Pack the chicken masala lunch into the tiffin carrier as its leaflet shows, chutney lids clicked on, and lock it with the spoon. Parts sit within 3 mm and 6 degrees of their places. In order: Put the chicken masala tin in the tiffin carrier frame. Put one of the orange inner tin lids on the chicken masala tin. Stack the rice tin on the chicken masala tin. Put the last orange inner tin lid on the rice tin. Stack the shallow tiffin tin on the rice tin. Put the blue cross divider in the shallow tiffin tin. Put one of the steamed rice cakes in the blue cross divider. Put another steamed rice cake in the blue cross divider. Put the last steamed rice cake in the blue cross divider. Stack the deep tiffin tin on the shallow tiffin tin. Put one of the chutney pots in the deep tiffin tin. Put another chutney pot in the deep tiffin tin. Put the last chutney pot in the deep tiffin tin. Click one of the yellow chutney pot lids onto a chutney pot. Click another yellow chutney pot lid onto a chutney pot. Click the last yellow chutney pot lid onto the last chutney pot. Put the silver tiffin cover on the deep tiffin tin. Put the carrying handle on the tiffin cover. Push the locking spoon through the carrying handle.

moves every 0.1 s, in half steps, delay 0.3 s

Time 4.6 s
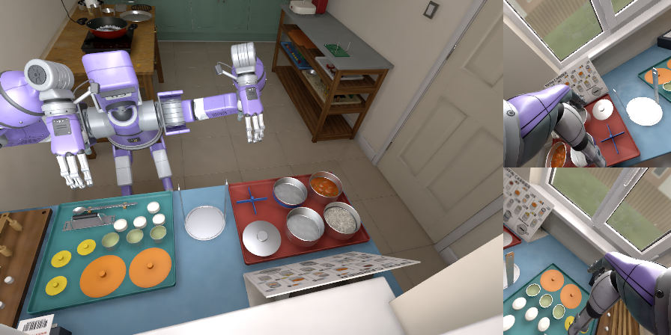C547 R406631364500600500535500406096t515488623i521606624m504606625r487607622e335624379 L509634419500600500465500593096t515512623i521394624m504394625r487393622e512647481

hold
R500496500 L500496500
R500488502e502494498 L500488502e500490502
R499478504e504484501 L500478502e499478504
R499468504e502474502 L500468502e497468505
R498460502e503466505 L500460502e498462502
R500450500498500500500e505458507 L498450502498500500500e497454497
R500446500e504454509 L498446500e495452495
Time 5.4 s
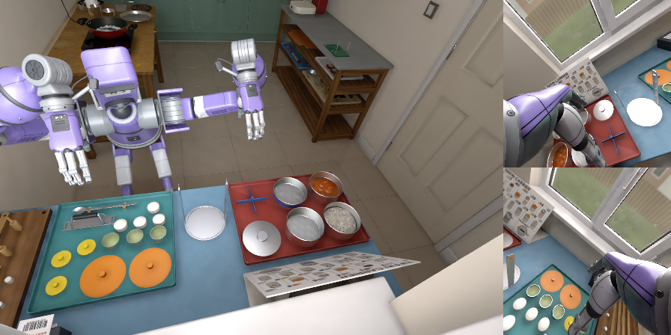C547 R406628365500600500535500407096t515488623i521606624m504606625r487607622e335622379 L509631419500600500465500594096t515512623i521394624m504394625r487393622e511645481

R500448500e504456509 L500448500e495452495
R500454500e503458507 L502456500e496456499
R500458500e501458506 L500458500e498458502
R500456500e500456508 L500454500e496454501
R500456500e500458508 L500456500e496456501
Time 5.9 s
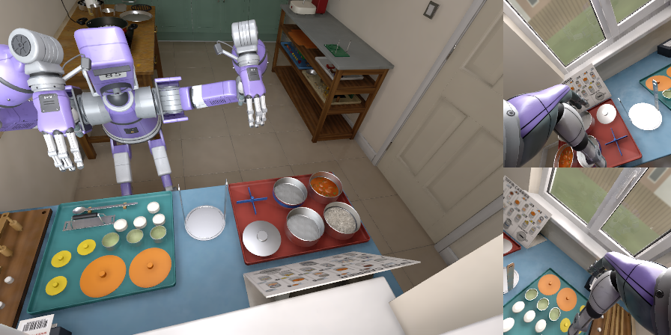C547 R406615365500600499535499407096t515488623i521606624m504606625r487607622e336612381 L508618419500600499465501593096t515512623i521394624m504394625r487393622e510633480

R500458500e501460506 L500458500e496458501
R500458498e501460506 L500460500e498458500
R500458498e501460506 L500458500e498458502
R500456500e501458506 L500456500e496456499
R500456500e501458506 L500456500e496456499
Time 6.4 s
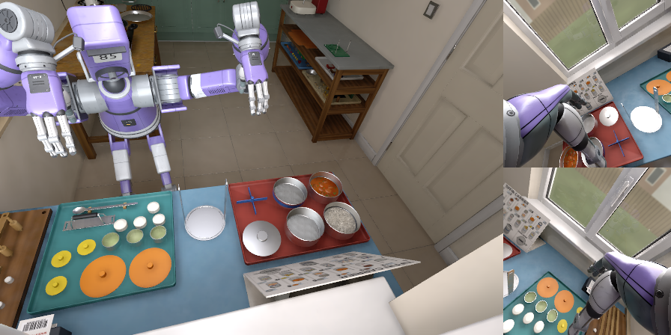C547 R406604365500600499536499407096t515488623i521606624m504606625r487607622e336601383 L508606419500600499465501594096t515512623i521394624m504394625r487393622e509622481

R500458500e501458506 L500456498e496456501
R500460500e501460506 L500458498e496458501
R502462500e501462506 L500460500e498460502
R502458500e501460506 L500460500e498460500
R500458500e501460506 L500458500e498460500
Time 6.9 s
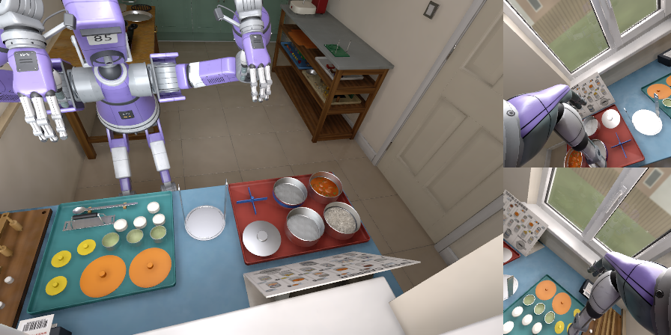C547 R406593365500600499536499407096t515488623i521606624m504606625r487607622e337590385 L508595419500600499465501594096t515512623i521394624m504394625r487393622e508611481

R500456500e501458506 L500458500e498458500
R500456500e501458506 L500456500e496456499
R500456498e501458506 L500456500e496456499
R500458498e501460506 L500458500e496458499
R500464498e499462506 L500464498e498462502
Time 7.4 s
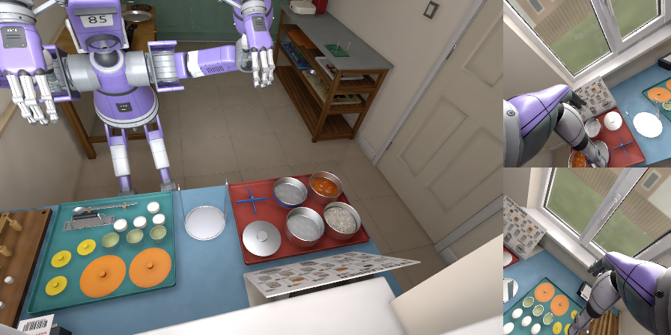C547 R406582365500600499535499407096t515488623i521606624m504606625r487607622e337580386 L508584419500600499465501593096t515512623i521394624m504394625r487393622e508600481

R500474498e496468501 L500474498e499468506
R500484498502500500500e496476499 L500484498502500500500e500476508
R500494498 L502494498
hold
hold
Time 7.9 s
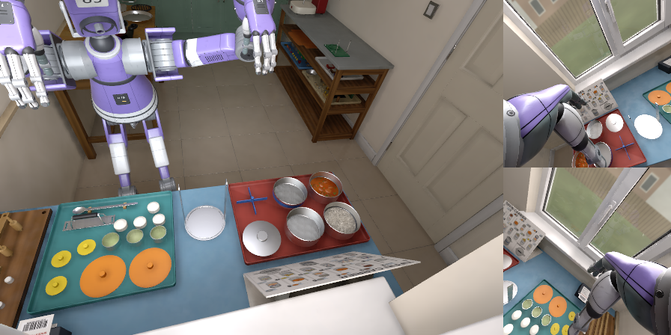C547 R406573365500600499536499407096t515488623i521606624m504606625r487607622e337570388 L508575419500600499465501594096t515512623i521394624m504394625r487393622e507590481

hold
hold
hold
R500500500i499500500m500493500r500499500
Ri497500500m500467494r500480501
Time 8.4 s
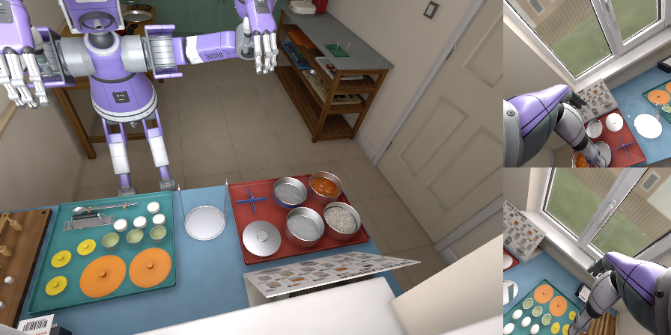C547 R406573364500600500536500407096t515488623i521606624m504606625r487607622e337569387 L509575419500600500465500594096t515512623i521394624m504394625r487393622e507589481

Ri495500500m501445473r501448487
Ri495500500m502450457r502438457
Rm502473461r502459447
Rr502487461
Rm500498493r501498487
Rm500499495r500500495
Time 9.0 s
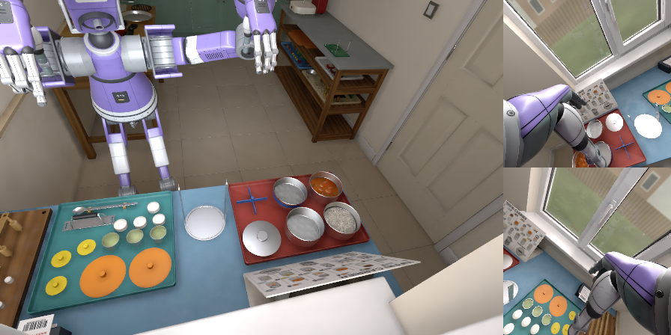C547 R406573364500600500536500407075t515488623i516605624m505552599r488553606e337569387 L509575419500600500465500594096t515512623i521394624m504394625r487393622e507589481

hold
hold
B500501500
B501504499
L500500500 B502508498
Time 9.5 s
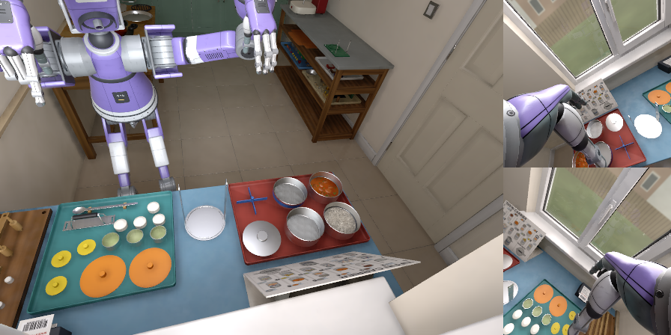C547 R406573364500600500535500407072t515488623i515605624m506543576r490540568e337569387 L509575419500600500465500594096t515512623i521394624m504394625r487393622e507589481

B503512497
B504517495
B505521494
B505525493
B506528493
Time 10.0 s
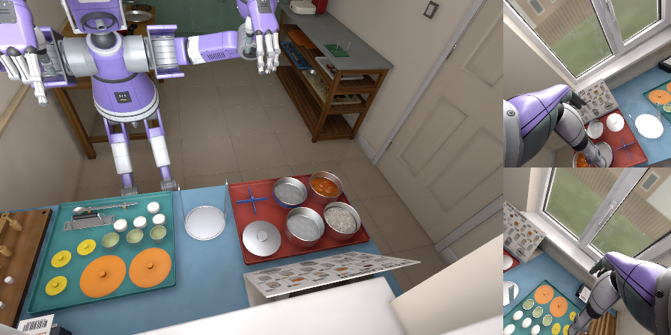C547 R408573365500600500535500406072t515488623i515605624m506543575r490540566e339569388 L511575419500600500465500594096t515512623i521394624m504394625r487393622e510589481

B507531492
B508534491
B508536490
B509538490
B509540490
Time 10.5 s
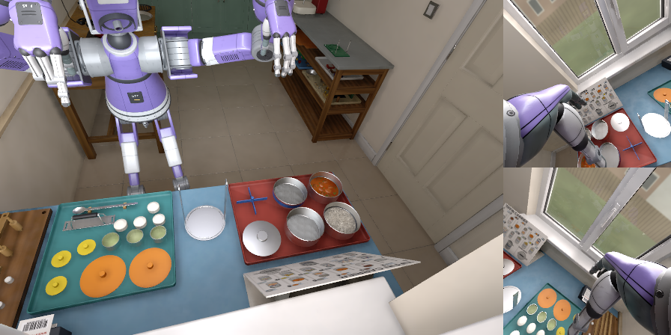C547 R417573366500600500533500406072t515488623i515605624m506543575r490540566e350569391 L521575417500600500467500594096t515512623i521394624m504394625r487393622e523589480

B509540490
B509540489
B510540489
B510540489
B509539490
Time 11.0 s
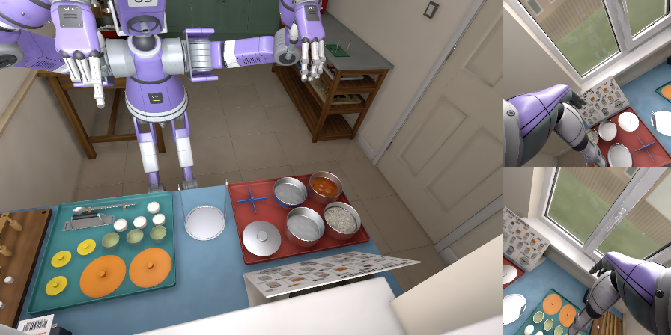C547 R434573367500600500529500404072t515488623i515605624m506543575r490540566e366569395 L540575415500600500471500596096t515512623i521394624m504394625r487393622e542589477

B508538490
B508535491
B508533491
B507530492
B506527493
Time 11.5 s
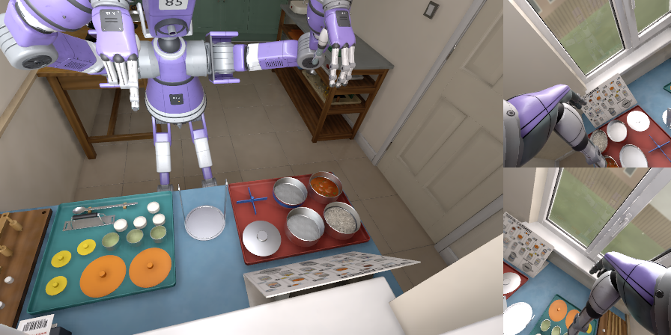C547 R450573368500600500526500403072t515488623i515605624m506543575r490540566e383569398 L558575411500600500474500597096t515512623i521394624m504394625r487393622e562589474

B505523494
B504519495
B503515496
B503511497
B502507498
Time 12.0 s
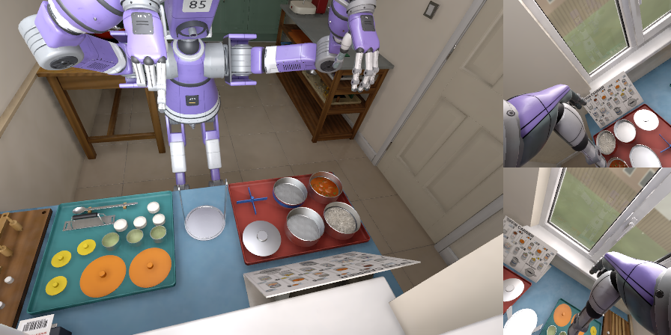C547 R462573368500600500523500403072t515488623i515605624m506543575r490540566e396569400 L571575409500600500477500597096t515512623i521394624m504394625r487393622e577589471

hold
hold
hold
hold
hold
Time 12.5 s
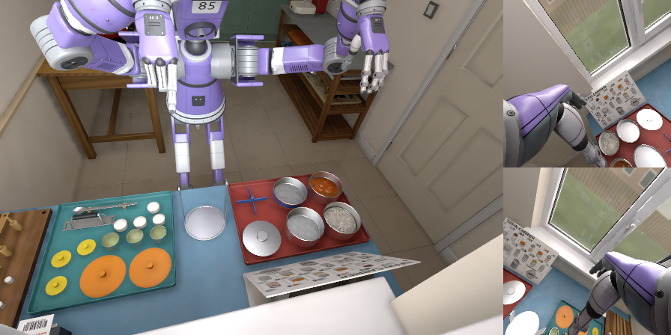C547 R466573368500600500522500402072t515488623i515605624m506543575r490540566e400569400 L575575407500600500478500598096t515512623i521394624m504394625r487393622e582589470

hold
hold
hold
hold
hold
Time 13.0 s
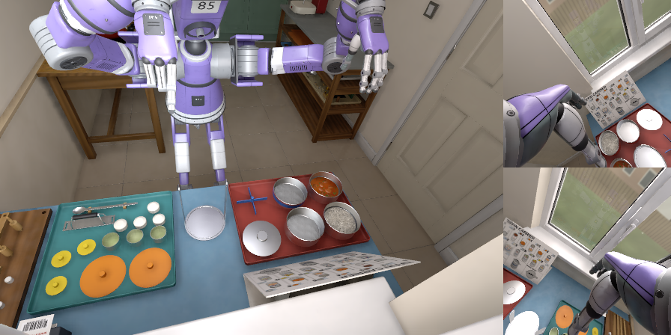C547 R466573368500600500522500402072t515488623i515605624m506543575r490540566e400569400 L575575407500600500478500598096t515512623i521394624m504394625r487393622e582589470

hold
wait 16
R500502500500500498500
R504510499505498495500
R509524498510498490500
R515540497518496484500e486526489
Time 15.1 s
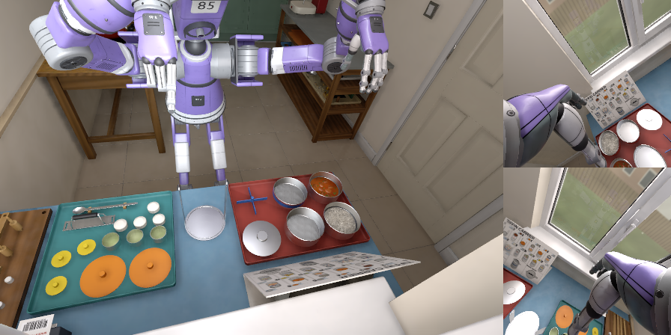C547 R466573368500600500522500402072t515488623i515605624m506543575r490540566e400569400 L575575407500600500478500598096t515512623i521394624m504394625r487393622e582589470

R520552501526496477500e478530489
R525562506536498469500e473544486
R528568511543500463500e469556483
R529572517553502457500e463568483
R529572525563506451500e454578487
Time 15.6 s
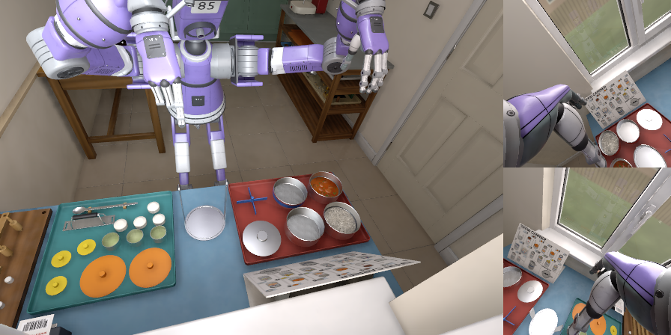C547 R470582368513598515525511404072t515488623i515605624m506543575r490540566e397574398 L575575407500600500478500598096t515512623i521394624m504394625r487393622e582589470

R526564529574514447500e448584494
R522554530584520445500e442586503
R515544524595528444500e440590511
R506532512605536444500e438592521
R491524494615544446500e433590532
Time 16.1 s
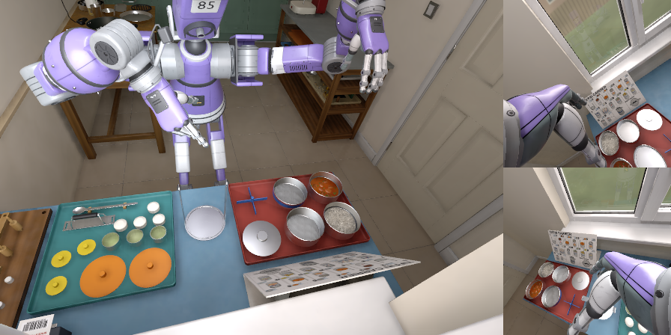C547 R478597375547570553531543415072t515488623i515605624m506543575r490540566e387591395 L575575407500600500478500598096t515512623i521394624m504394625r487393622e582588470

R476528470627552449500e428590545
R459534446633556455500e430578554
R442552423641562458500e430566564
R422586408645566466500e430556572
R403622404648570470500e433542579
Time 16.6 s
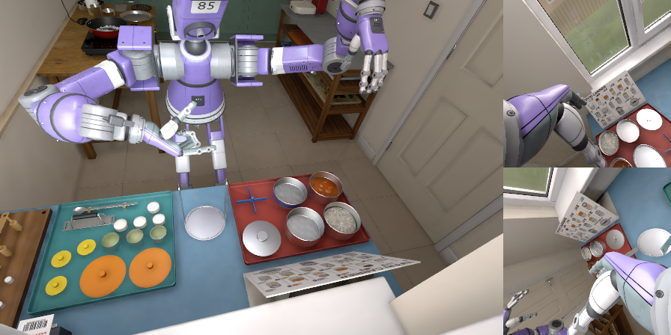C547 R479602374583470546545586476072t515488623i515605624m506543575r490540566e371614401 L575575407500600500478500598096t515512623i521394624m504394625r487393622e582589470

R383662412654576474500e436528584
R369694437653578478500e440510583
R361720472652580481500
R364722510645578486500
R381704543639576485500
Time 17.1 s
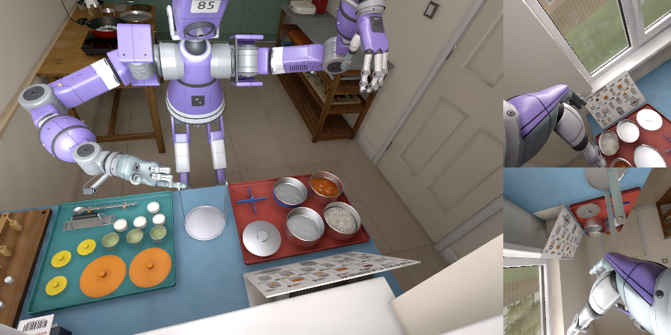C547 R455631348562459433576553539072t515488623i515605624m506543575r490540566e354626419 L575575407500600500478500598096t515512623i521394624m504394625r487393622e582588470

R417664557623568481500
R457616552601558480500
R490574537578544481500e509490477
R509540523557534482500e513488470
R512522511542526487500e513488472
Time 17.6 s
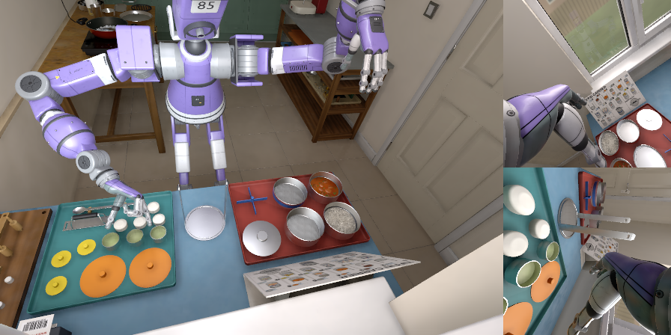C547 R424684353508558419600500510072t515488623i515605624m506543575r490540566e345624433 L575575408500600500478500598096t515512623i521394624m504394625r487393622e582589470

R512516511535522490500e512490476
R510512509531518491500e511490478
R508510508528518494500e508488481
R505508507523516497500e507490485
R503504505517512498500e507492487
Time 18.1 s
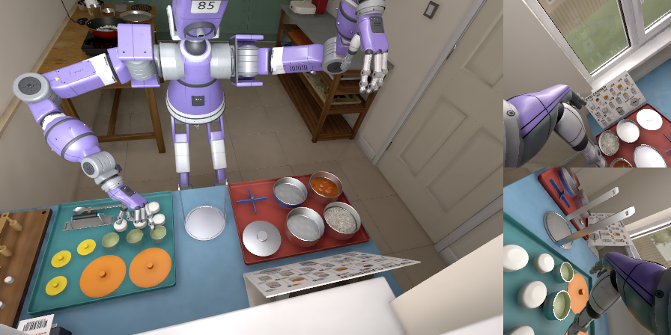C547 R425694360500588452597489480072t515488623i515605624m506543575r490540566e348622427 L575575407500600500478500598096t515512623i521394624m504394625r487393622e582589470

R501504504513508497500
R502502502509506498500
hold
hold
hold
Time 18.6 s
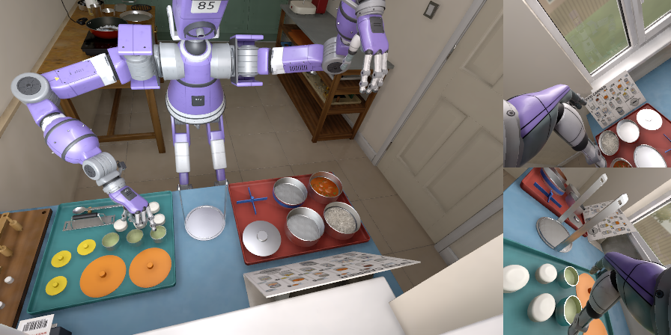C547 R426697362499595468594490467072t515488623i515605624m506543575r490540566e350620423 L575575407500600500478500598096t515512623i521394624m504394625r487393622e582589470

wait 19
R508500483506504499500t500503501i500492502 L502514502502508500500t500498501i500502501m500503500r500503500
R517502463513510499500t500508502i500486502 L503530507502518500500t500492501i500508501m500508500r500508500e510514529
R526504438519516498500t500511501i500484501 L506550510504530501500t500489501i500511501m500512500r500512500e513522540
R533504426521520497500t500512501i500488500e556500435 L508558512504536501500t500488500i500513500m500512500r500512500
R537504418523522497500t500510500i500489500 L507564514506540501500t500488500i500511500m500512500r500512500
